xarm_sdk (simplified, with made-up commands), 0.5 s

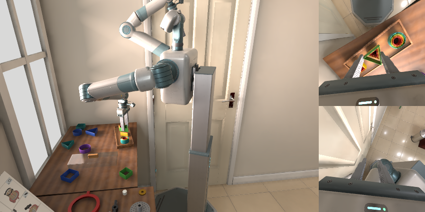R 107 -314 736, -32 -26 -91, -63 77 0, 41. L 466 -34 82, 0 0 -100, -9 100 0, 61. Base. Camera -245 1166 807, 31 -87 -38, -94 -33 -2
right.set_servo_cartesian([107.4, -314.1, 735.6, -179.8, -24.5, -140.7])
right.set_gripper_position(275)
left.set_servo_cartesian([466.4, -34.3, 82.2, 179.8, 0.2, -175.0])
left.set_gripper_position(405)
base.move(0.0, 0.0, 0.0)

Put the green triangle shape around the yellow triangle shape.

right.set_servo_cartesian([107.4, -314.8, 735.5, -179.8, -24.4, -140.7])
left.set_servo_cartesian([467.9, -33.1, 63.5, 179.8, 0.2, -175.0])
left.set_gripper_position(394)
base.move(0.1, 0.1, 0.0)
